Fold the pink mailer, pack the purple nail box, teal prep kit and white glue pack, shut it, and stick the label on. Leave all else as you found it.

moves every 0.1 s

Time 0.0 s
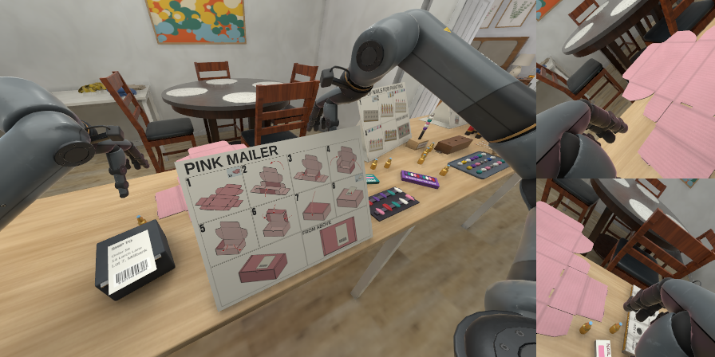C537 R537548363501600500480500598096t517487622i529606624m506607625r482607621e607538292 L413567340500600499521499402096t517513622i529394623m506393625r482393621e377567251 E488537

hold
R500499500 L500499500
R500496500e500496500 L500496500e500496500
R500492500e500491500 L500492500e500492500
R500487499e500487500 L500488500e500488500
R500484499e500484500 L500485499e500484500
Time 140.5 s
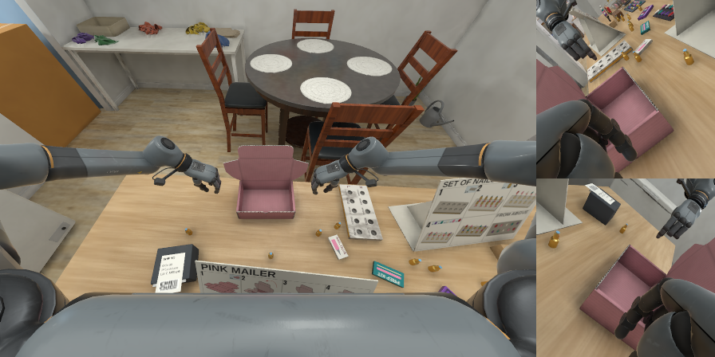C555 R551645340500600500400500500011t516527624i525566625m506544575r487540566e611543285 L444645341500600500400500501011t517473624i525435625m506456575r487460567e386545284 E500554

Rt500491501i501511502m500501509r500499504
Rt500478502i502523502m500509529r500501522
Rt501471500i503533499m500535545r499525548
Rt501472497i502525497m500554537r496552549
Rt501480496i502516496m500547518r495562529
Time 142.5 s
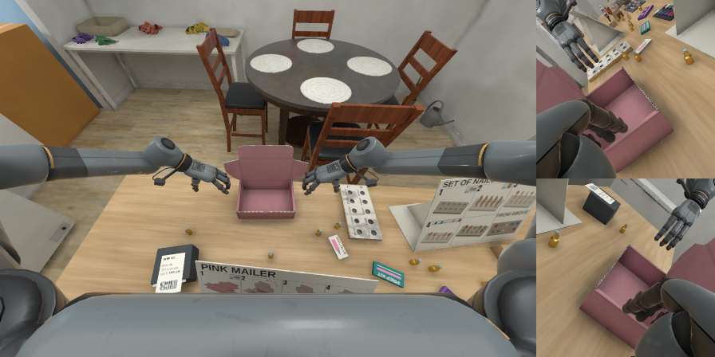C555 R551645340500600500400500500096t517487622i529603625m506607625r482607621e611543285 L444645341500600500400500501096t517512622i529394624m506393625r482393621e386545284 E500554

hold
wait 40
R517501485500497500500t500502501i500502500m500498500r500498500
R534501470500494500500t500504501i500499500m500499500
R542502463500494500500t500501501i500501500m500499500
R541502464500494500500
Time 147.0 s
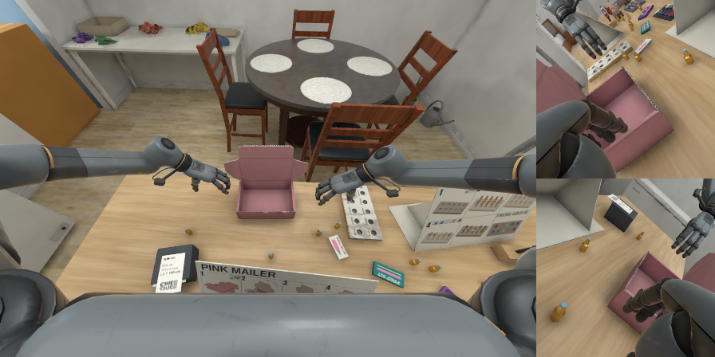C555 R565646328500600500400500493096t517490623i529604624m506606625r482605621e617541276 L444645341500600500400500501096t517512622i529394624m506393625r482393621e386545284 E500554

R541502464500493500500
R540502465500493500500
R540502465499493500500
R541502465499493500500
R541502464499493500500
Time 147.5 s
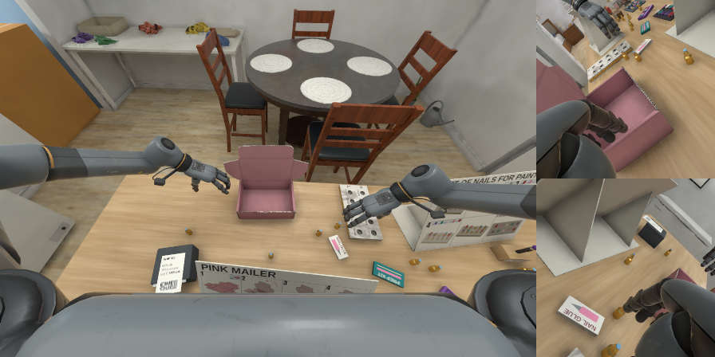C555 R587646308500600501402500480096t517489622i529604624m506605625r482605621e624537260 L444645341500600500400500501096t517512622i529394624m506393625r482393621e386545284 E500554

R541502464500493500500
R540502465500494499500
R540502465499494499500
R540502465499493500500
R540502466500493500500
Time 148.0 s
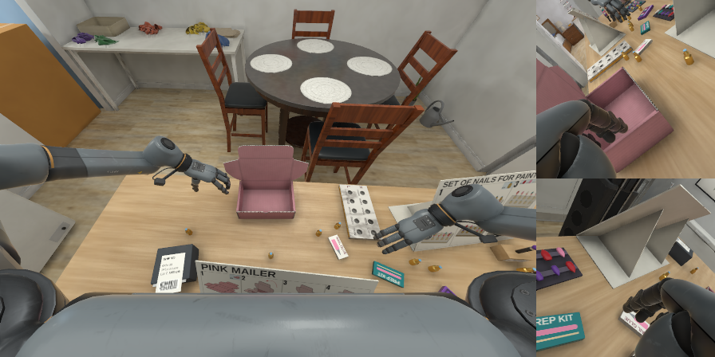C555 R608647289499600500405500468096t517489622i529604624m506605625r482605621e625533248 L444645341500600500400500501096t517512622i529394624m506393625r482393621e386545284 E500554

R540503465500494499500
R540503464499493499500
R540502465499493500500
R540502466500494500500
R540502466500494499500
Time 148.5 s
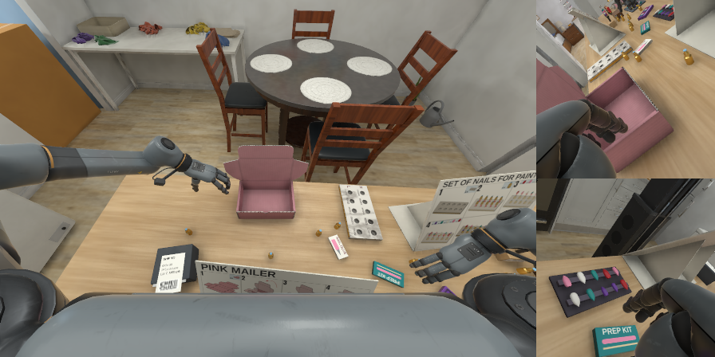C555 R630648270499600500410500456096t517489622i529604624m506605625r482605621e625531241 L444645341500600500400500501096t517512622i529394624m506393625r482393621e386545284 E500554

R540502465500493499500
R540502464500493500500
R541502464500493500500
R541502465499493499500
R537504468500494499500
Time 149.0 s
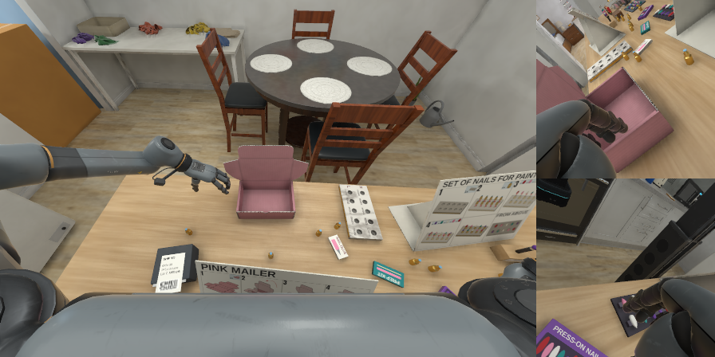C555 R652649250499600500416500445096t517489622i529604624m506605625r482605621e626533241 L444645341500600500400500501096t517512622i529394624m506393625r482393621e386545284 E500554

R523511480500496499500
R507517493
R500513500
hold
hold
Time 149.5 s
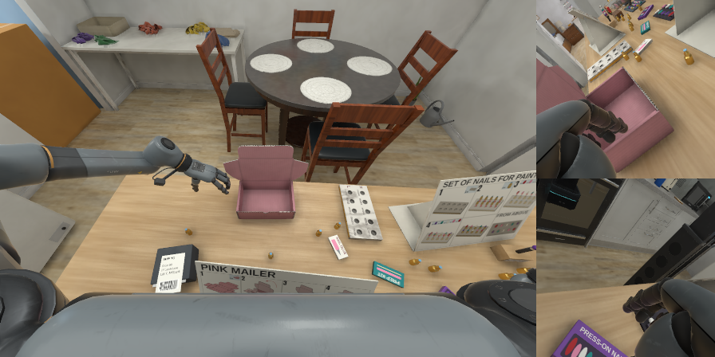C555 R656655247500600500418500443096t517489622i529604624m506605625r482605621e626538243 L444645341500600500400500501096t517512622i529394624m506393625r482393621e386545284 E500554

hold
hold
hold
R500500501
hold
R500500501
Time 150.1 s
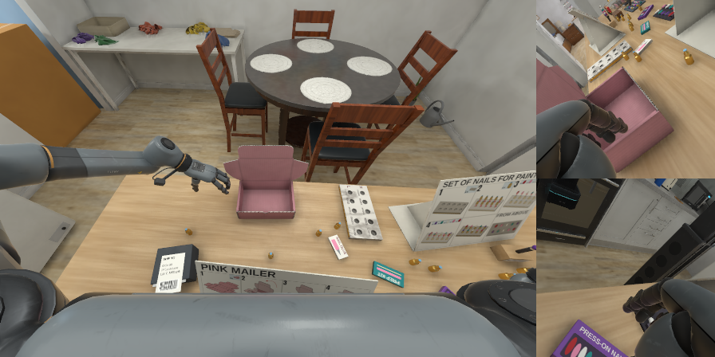C555 R656654247500600500418500443096t517489622i529604624m506605625r482605621e626538243 L444645341500600500400500501096t517512622i529394624m506393625r482393621e386545284 E500554

hold
hold
hold
R495516498500501500500t500507501i500495501m500498500r500497500
R491532496t500509501i499493501m500496500r500495500
R492534496t500508501m500496500r500495500
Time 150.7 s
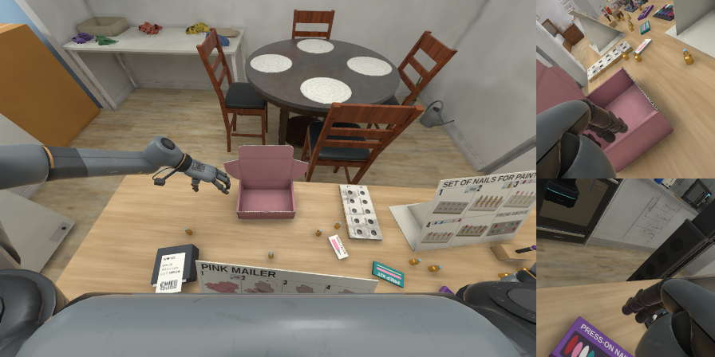C555 R654661246500600500417500444090t517495623i528599625m506604625r482602621e627543245 L444645341500600500400500501096t517512622i529394624m506393625r482393621e386545284 E500554

R495529498t499506500i500496500m500496500r500495500
R498525499t499505500i500497500m500496500r500495500
R499521500t500504500i500497500m500496500r500495500
R499512500t500506500i500497500m500495500r500495500
Rt500506500i500497500m500495500r500495500
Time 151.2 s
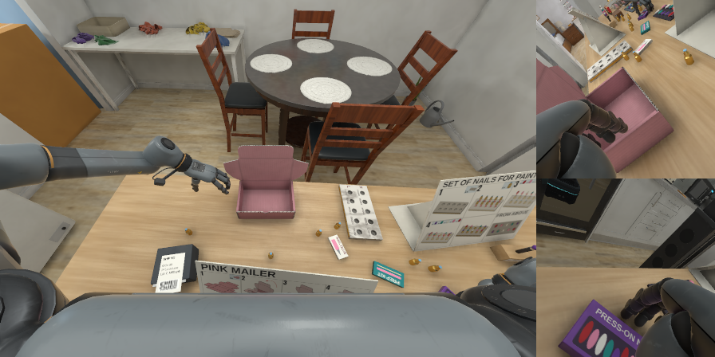C555 R652674246500600500417500444076t517503624i528593625m506597625r483594621e626553248 L444645341500600500400500501096t517512622i529394624m506393625r482393621e386545284 E500554

Rt500505500i500497500m500495500r500495500
Rt500504500i500497500m500495500r500495500
Rt500504500i500497500m500495500r500495500
Rt500504500i500497500m500495500r500495500
Rt500504500i500497500m500495500r500495500
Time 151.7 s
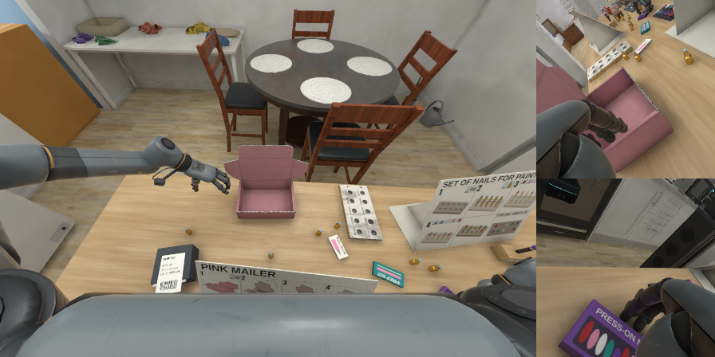C555 R652674246500600500417500444062t517510624i527589625m506589625r484586621e626553248 L444645341500600500400500501096t517512622i529394624m506393625r482393621e386545284 E500554

Rt500503500i500497500m500495500r500495500
Rt500503500i500497500m500495500r500495500
Rt500498500i500496500m500495500r500501500
Rm500495500r500501500
Ri500496500m500500499
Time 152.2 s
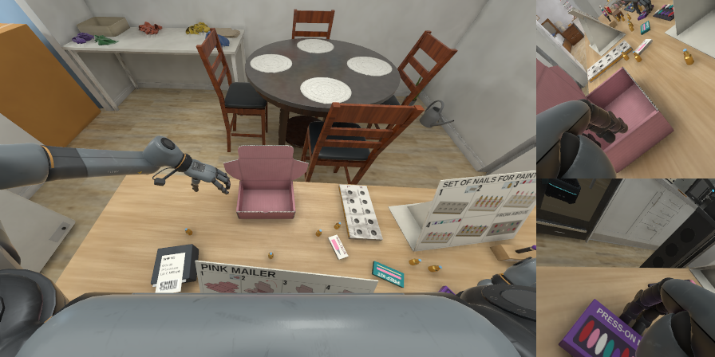C555 R652674246500600500417500444057t517510624i527584625m506582625r484583621e626553248 L444645341500600500400500501096t517512622i529394624m506393625r482393621e386545284 E500554

Ri500496500m500501500
Ri500496500
Rt500504500i500499500m500499500
Rt500510499i500497499m500497499r500499500
Rt501516499i500494499m500495499r500498500
Rt501516498i499492499
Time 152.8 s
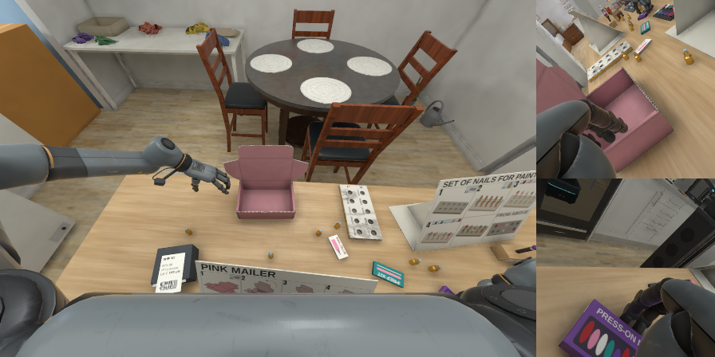C555 R652674246500600500417500444054t517512623i527582625m506582624r484583621e626553248 L444645341500600500400500501096t517512622i529394624m506393625r482393621e386545284 E500554

Rt501516498i499490499m500493499r500498500
R500496500i499489499r500498500
R500486500
R500479500i499490499r500498500
R500476499
R491478505500501500500
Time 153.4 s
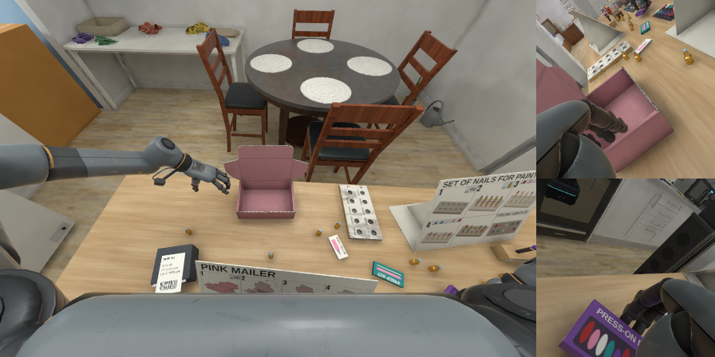C555 R652666246500600500417500444053t517512623i527581625m506581624r484582621e627546246 L444645341500600500400500501096t517512622i529394624m506393625r482393621e386545284 E500554

R474481515500504500500
R460485523500505501500
R455486526500505501500
R454486526499506501500
R454485525499506501500
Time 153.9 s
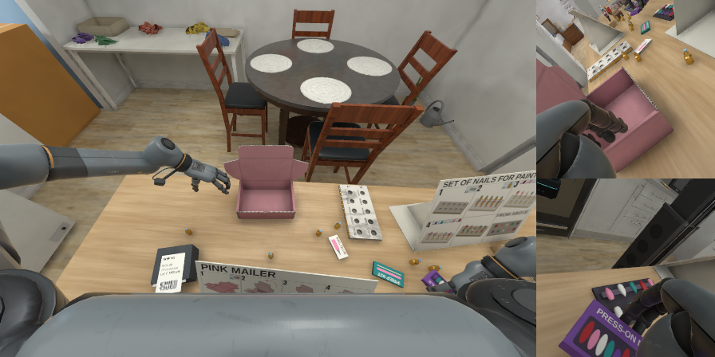C555 R633657257500600500413500451053t517512623i527581625m506581624r484582621e626534242 L444645341500600500400500501096t517512622i529394624m506393625r482393621e386545284 E500554

R455486525500505501500
R455488526500505501500
R454491527500505501500
R454495528500506500500t502516498
R455497529500506500500
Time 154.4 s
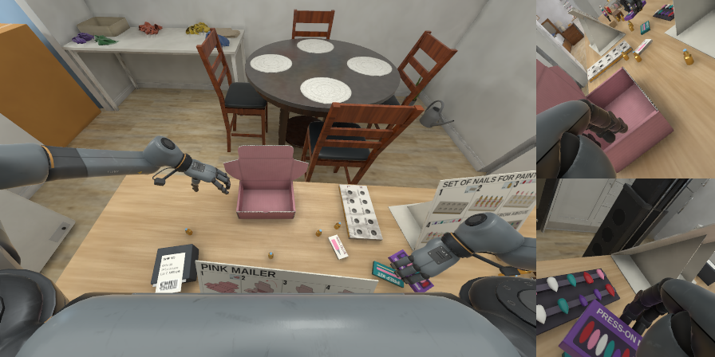C555 R608652272501600500408501460053t517512623i527581625m506581624r484582621e625531241 L444645341500600500400500501096t517512622i529394624m506393625r482393621e386545284 E500554

R455497529500505501500
R455498529500505501500
R455498529500505501500
R454497528501505501500
R454497528501506500500
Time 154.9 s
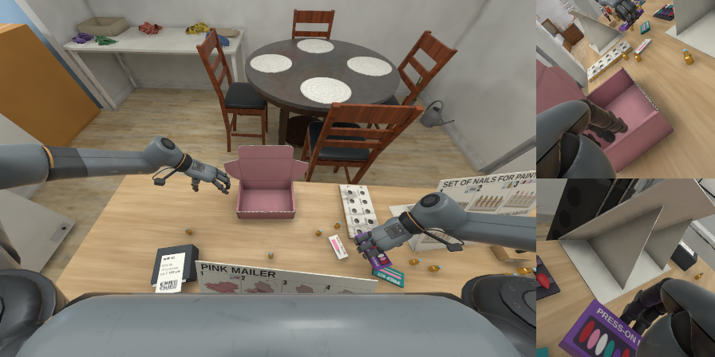C555 R584651288500600500405500469053t517512623i527581625m506581624r484582621e625536249 L444645341500600500400500501096t517512622i529394624m506393625r482393621e386545284 E500554

R455497529500506500500
R455497529500505501500e495512528
R455497529500505501500e493512530
R455497528500505500500e491511531
R454497529501505500500e488511533
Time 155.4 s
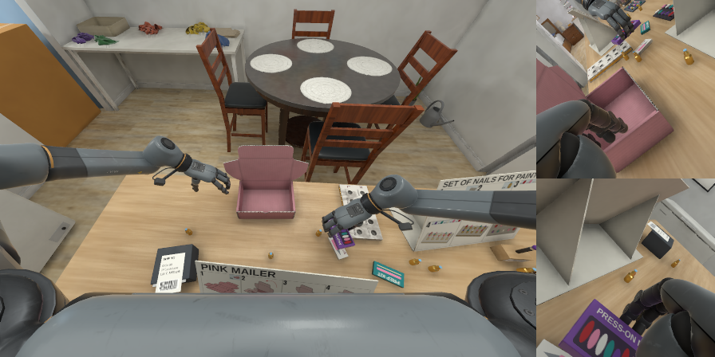C555 R559650303500600499402500479053t517512623i527581625m506581624r484582621e622543264 L444645341500600500400500501096t517512622i529394624m506393625r482393621e386545284 E500554

R455497529501505500500
R455498528500506500500
R454498528500506501500
R455497528501505501500
R456497528501505500500
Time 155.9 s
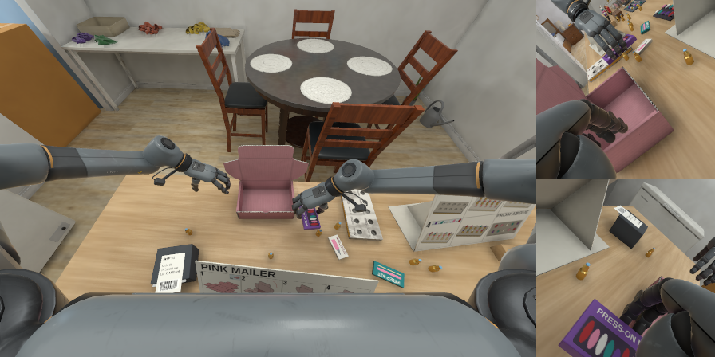C555 R535649319500600499401500489053t517512623i527581625m506581624r484582621e613548283 L444645341500600500400500501096t517512622i529394624m506393625r482393621e386544284 E500554

R455498529500505500500
R456498529500505500500
R459502532501506501500
R466510538501506501500
R478522533501504500500
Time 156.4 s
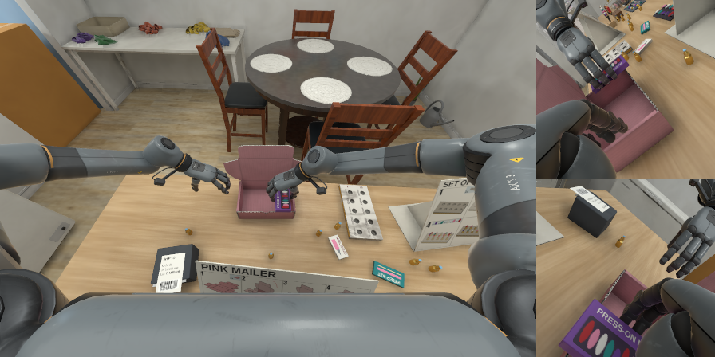C555 R513650337500600499400500499053t517512623i527581625m506581624r484582621e596554299 L444645341500600500400500501096t517512622i529394624m506393625r482393621e386544284 E500554

R490533518501502500500
R499540504
R502538499
R502532499
R501524500
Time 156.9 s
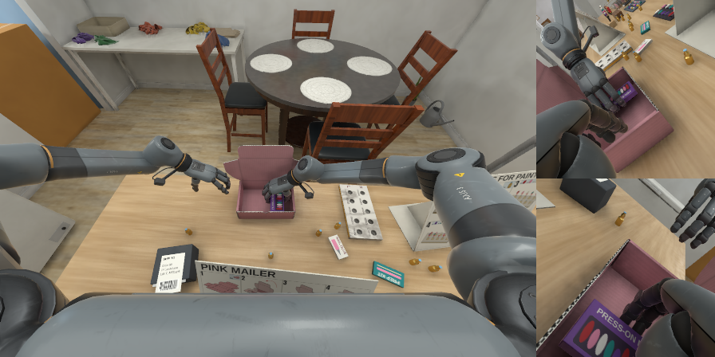C555 R510669342500600500400500501053t517512623i527581625m506581624r484582621e587569300 L444645341500600500400500501096t517512622i529394624m506393625r482393621e386545284 E500554

R500517499
hold
R501501500
hold
hold
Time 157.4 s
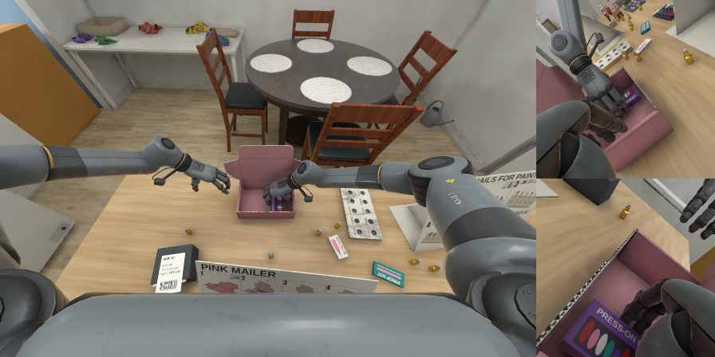C555 R510673342500600500400500501053t517512623i527581625m506581624r484582621e586572299 L444645341500600500400500501096t517512622i529394624m506393625r482393621e386545284 E500554

hold
hold
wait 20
Rt501513499i500492500m500495500
Rt500505500i500497500m500498500r500499500
Rt500499500i500501500m500501500r500501500
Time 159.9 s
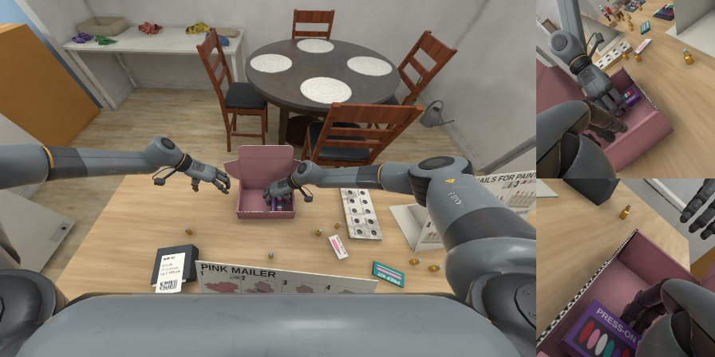C555 R510673342500600500400500501054t517511623i527582625m506582625r484582621e586572299 L444645341500600500400500501096t517512622i529394624m506393625r482393621e386545284 E500554

Rt500499500
Rt500499500i500502500m500502500r500502500
Rt500498500i500502500m500502500r500503500
Rt500495500i500505500m500505500r499506500
Rt500490500i501510500m500510500r499510500
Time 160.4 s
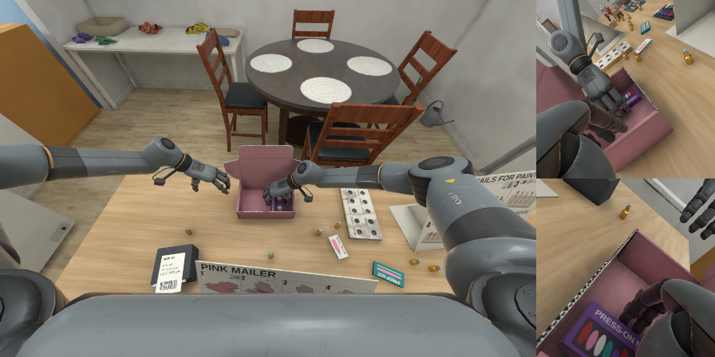C555 R510673342500600500400500501064t517506623i527587625m506586625r484587621e586572299 L444645341500600500400500501096t517512622i529394624m506393625r482393621e386545284 E500554

Rt500486500i501514500m500514500r499513500
Rt500489500i501511500m500512500r499511500
hold
Rt500497500
hold
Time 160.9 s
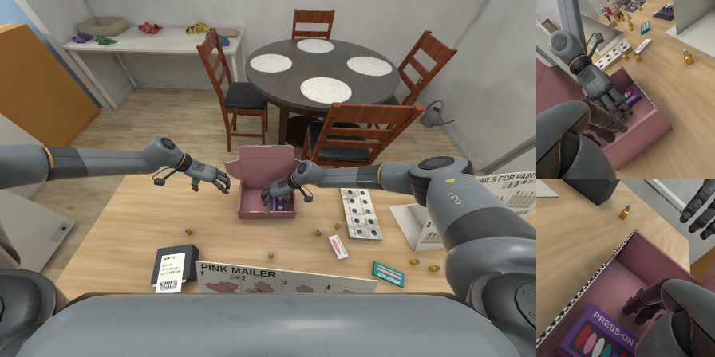C555 R510673342500600500400500501090t517493624i528600625m506600625r483600621e586572299 L444645341500600500400500501096t517512622i529394624m506393625r482393621e386545284 E500554

hold
R500498499
R500481499
R500461499t500501500
R500450499
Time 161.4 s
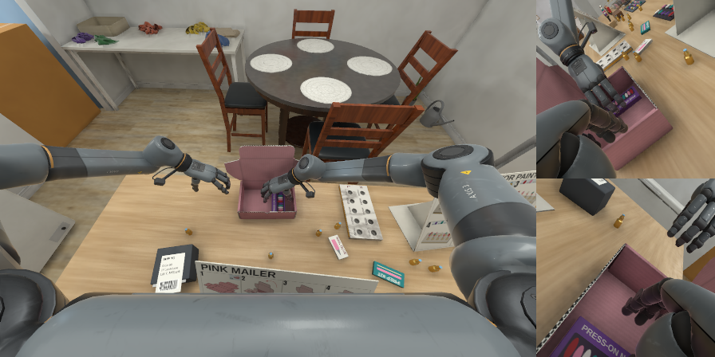C555 R510662341500600500400500501090t517494624i528600625m506600625r483600621e589566300 L444645341500600500400500501096t517512622i529394624m506393625r482393621e386545284 E500554

R501451496
R510463482499495500500
R523478468499490500500
R537490473500487500500
R547497488500487500500
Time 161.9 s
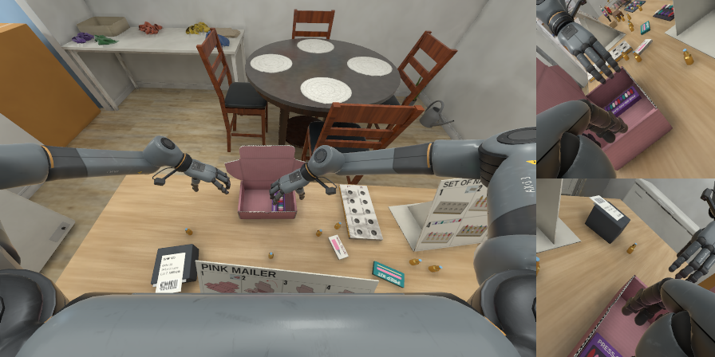C555 R522647332500600501401500486090t517494624i528600625m506600625r483600621e601551295 L444645341500600500400500501096t517512622i529394624m506393625r482393621e386545285 E500554

R552501497499487500500
R553501500499487500500
R553501501499487500500
R553501500499487500500
R553501500500488500500
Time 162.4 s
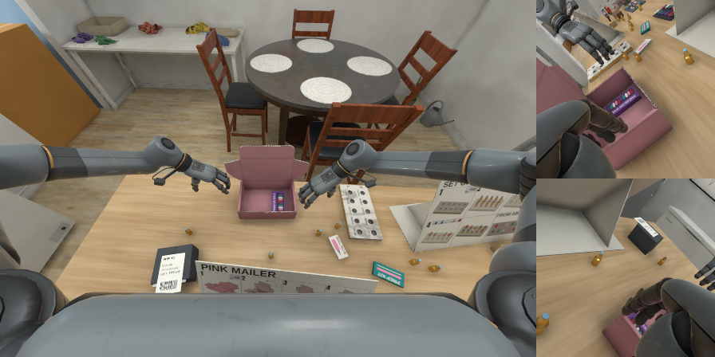C555 R550647331499600500407499463090t517494624i528600625m506600625r483600621e611551285 L444645341500600500400500501096t517512622i529394624m506393625r482393621e386545284 E500554

R554501500500488499500
R553501501500487499500e505496493
R552501499500487499500e504497495
R544501485500487499500e508494489
R535502468500488499500e513491482
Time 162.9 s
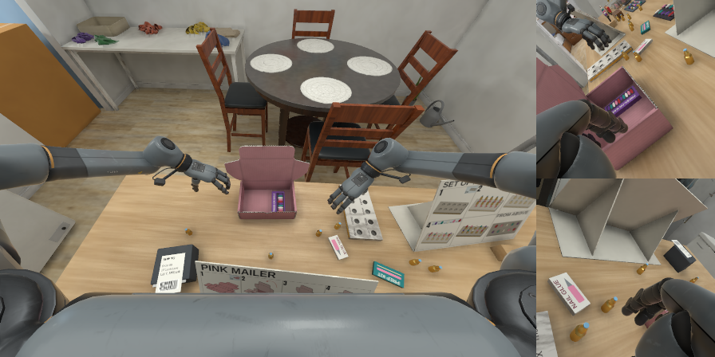C555 R576648326500600500418500442090t517494624i528600625m506600625r483600621e615549279 L444645341500600500400500501096t517512622i529394624m506393625r482393621e386544284 E500554

R529501458500488500500e515487477
R527501455499487500500
R526501454499487499500
R525502455500488499500
R526502455500488500500
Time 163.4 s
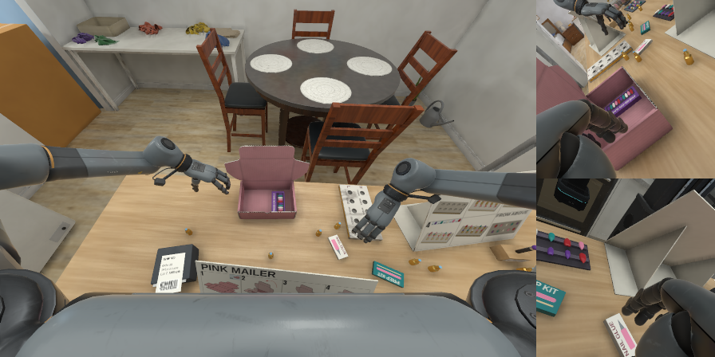C555 R590649302500600501434501425090t517494624i528600625m506600625r483600621e622542266 L444645341500600500400500501096t517512622i529394624m506393625r482393621e386545284 E500554

R526501455499487500500
R526501454499487500500
R526501454499488500500
R527502454499488500500
R525502457500488500500
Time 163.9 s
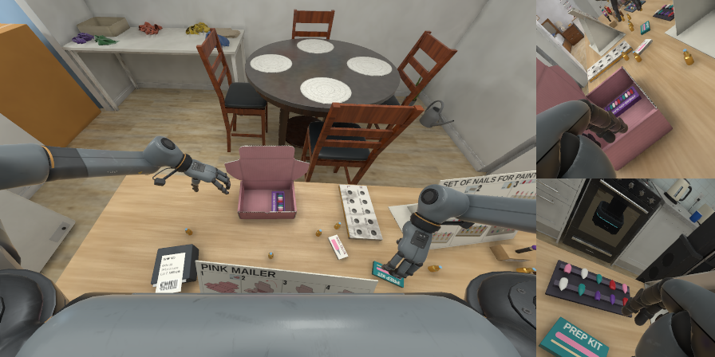C555 R605649277500600500453500411090t517494624i528600625m506600625r483600621e625535251 L444645341500600500400500501096t517512622i529394624m506393625r482393621e386545284 E500554

R516509472500492500500
R506517489
R500514500
R500506502
hold
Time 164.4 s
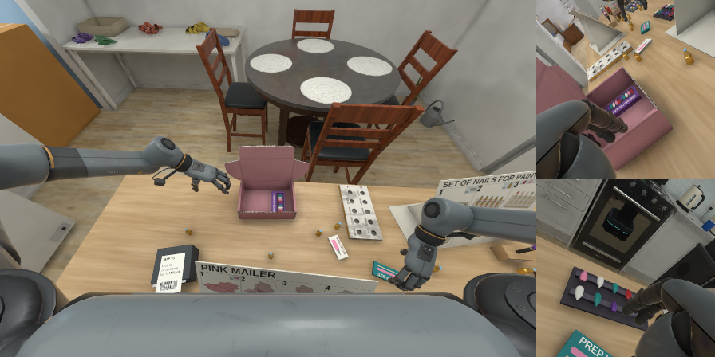C555 R607655272500600500458500409090t517494624i528600625m506600625r483600621e625536249 L444645341500600500400500501096t517512622i529394624m506393625r482393621e386545284 E500554

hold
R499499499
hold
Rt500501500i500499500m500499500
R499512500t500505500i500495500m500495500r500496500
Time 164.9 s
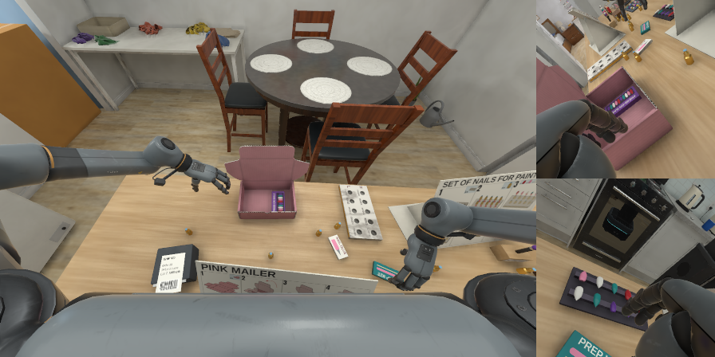C555 R607655272500600500458500409088t517495624i528599625m506600625r483600621e625536250 L444645341500600500400500501096t517512622i529394624m506393625r482393621e386545284 E500554

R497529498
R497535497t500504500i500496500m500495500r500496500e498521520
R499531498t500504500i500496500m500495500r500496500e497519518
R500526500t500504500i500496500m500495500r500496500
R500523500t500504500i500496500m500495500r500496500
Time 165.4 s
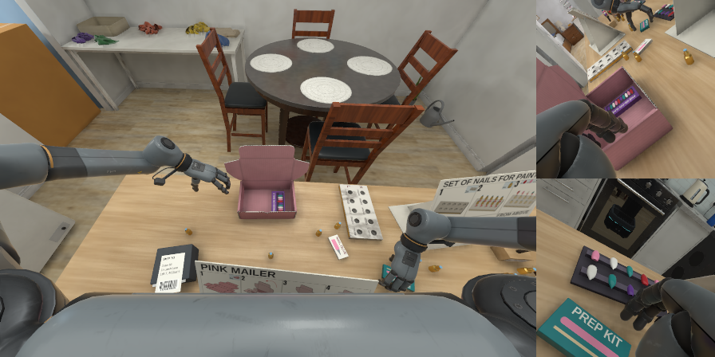C555 R606671272499600500458500409073t517502624i528591625m506591625r483593621e624545258 L444645341500600500400500501096t517512622i529394624m506393625r482393621e386544284 E500554

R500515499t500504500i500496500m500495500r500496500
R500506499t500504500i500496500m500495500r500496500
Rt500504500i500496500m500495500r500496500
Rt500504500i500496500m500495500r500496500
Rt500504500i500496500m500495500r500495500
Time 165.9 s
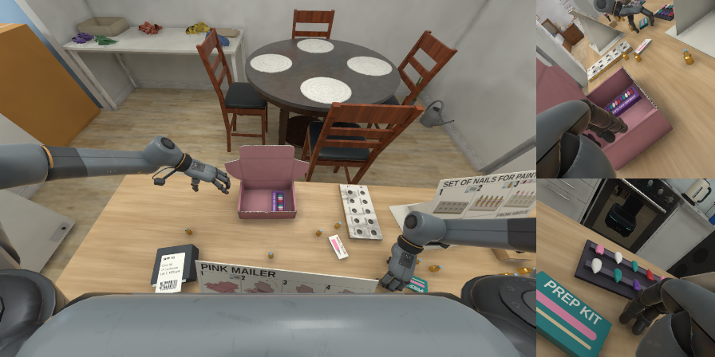C555 R606674271500600500458500409060t517508624i527585625m506583625r484586621e624549260 L444645341500600500400500501096t517512622i529394624m506393625r482393621e386544284 E500554

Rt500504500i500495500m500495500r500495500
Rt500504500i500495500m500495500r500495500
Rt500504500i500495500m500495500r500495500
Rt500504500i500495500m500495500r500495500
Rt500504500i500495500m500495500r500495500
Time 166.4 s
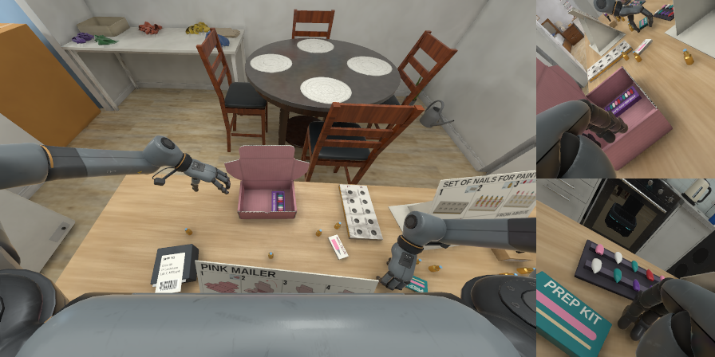C555 R606674271500600500458500409047t517514624i526578625m506576625r485578621e624549260 L444645341500600500400500501096t517512622i529394624m506393625r482393621e386544284 E500554

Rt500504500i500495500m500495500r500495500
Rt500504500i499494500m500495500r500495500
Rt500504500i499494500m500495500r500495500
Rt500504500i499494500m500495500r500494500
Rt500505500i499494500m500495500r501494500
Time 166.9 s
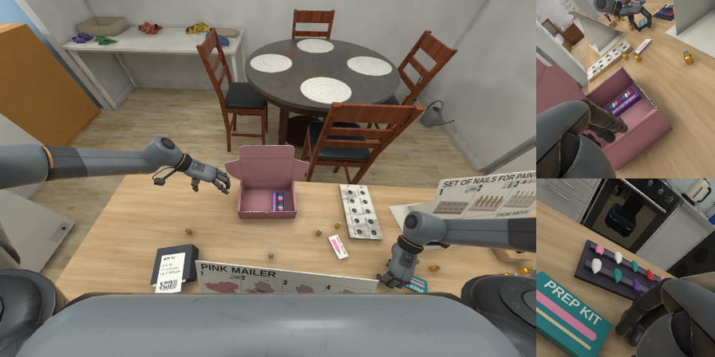C555 R606674271500600500458500409032t517520624i526569625m506568625r485570621e624549260 L444645341500600500400500501096t517512622i529394624m506393625r482393621e386544284 E500554

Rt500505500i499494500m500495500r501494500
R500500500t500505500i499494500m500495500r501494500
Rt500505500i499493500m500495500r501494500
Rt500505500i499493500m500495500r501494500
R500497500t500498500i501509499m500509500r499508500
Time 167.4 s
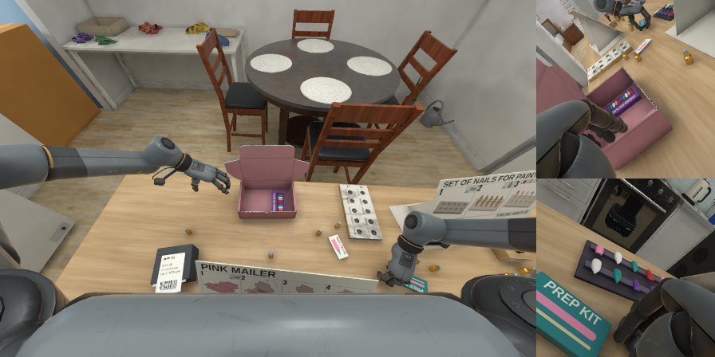C555 R606673271500600500458500409017t517527624i525560625m506560625r486561621e624548260 L444645341500600500400500501096t517512622i529394624m506393625r482393621e386544284 E500554

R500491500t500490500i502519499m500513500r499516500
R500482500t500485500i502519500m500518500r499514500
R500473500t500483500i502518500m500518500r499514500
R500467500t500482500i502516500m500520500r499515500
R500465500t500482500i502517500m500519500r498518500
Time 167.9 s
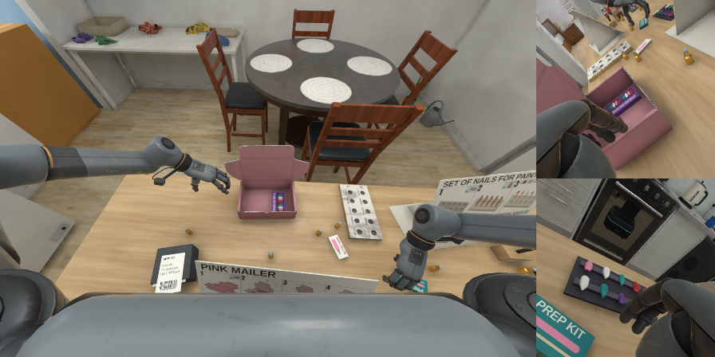C555 R606661272500600501458500409070t517504624i528590625m506590625r484587622e625540255 L444645341500600500400500501096t517512622i529394624m506393625r482393621e386544284 E500554

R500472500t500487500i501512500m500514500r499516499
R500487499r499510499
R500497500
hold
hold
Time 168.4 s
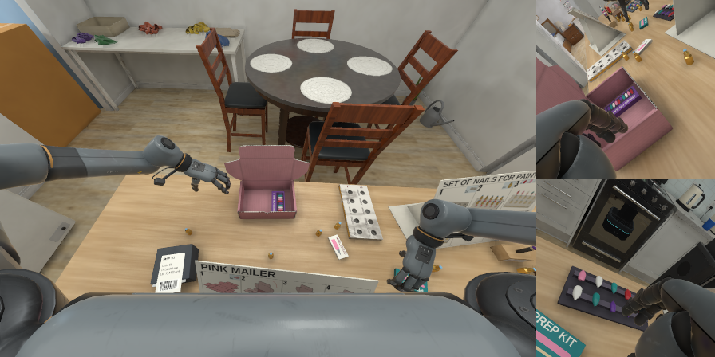C555 R606655271500600500458500409089t517494624i528599625m506600625r483599621e625536250 L444645341500600500400500501096t517512622i529394624m506393625r482393621e386544284 E500554

R517500494
R533500488
R540500486
R538500487
R523500492
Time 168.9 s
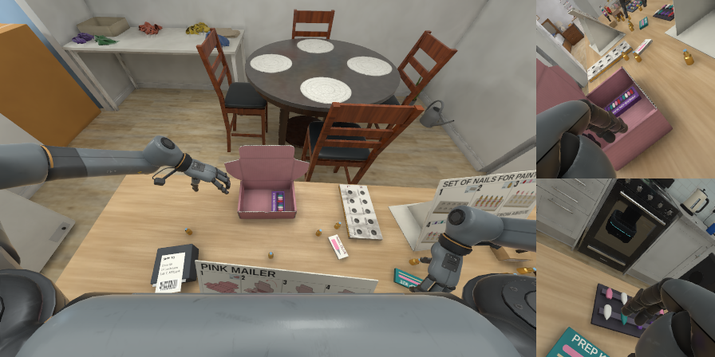C555 R623655266499600500457500409089t517494624i528599625m506600625r483599621e625534247 L444645341500600500400500501096t517512622i529394624m506393625r482393621e386544284 E500554

R508500497
hold
R499499500500500499500
hold
hold
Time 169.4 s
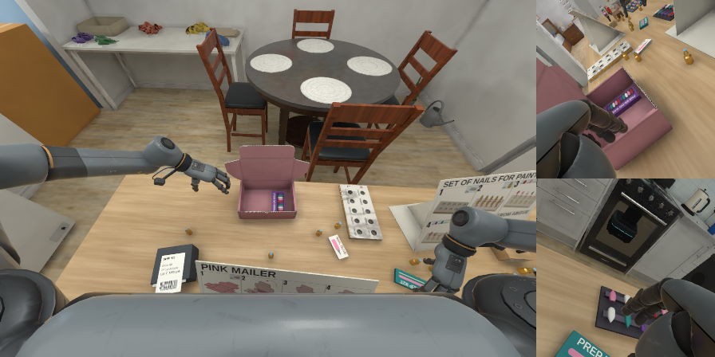C555 R624655265500600500458500409089t517494624i528599625m506600625r483599621e626534246 L444645341500600500400500501096t517512622i529394624m506393625r482393621e386544284 E500554

hold
R500517500t500504500i500496500m500496500r501495500
R499533500
R499534499i500496500m500496500r501495500e499521522
R500527499t500502500i500496500m500496500r501495500e498516518
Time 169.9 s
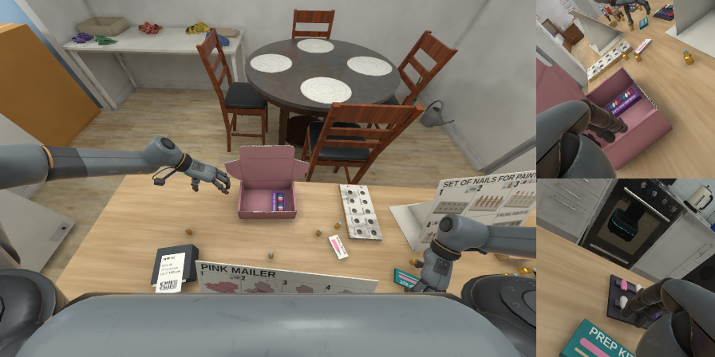C555 R623667265500600500458500409081t517498624i528595625m506596625r483594621e625541252 L444645341500600500400500501096t517512622i529394624m506393625r482393621e386545284 E500554

R500523500t500503500i500496500m500496500r501495500e499517511
R499520499i500496500m500496500r500495500e499516508
R499512499t499503500i500496500m500496500r500495500
R500503500t499502500i500496500m500495500r500495500
Rt500502500i500496500m500495500r500495500
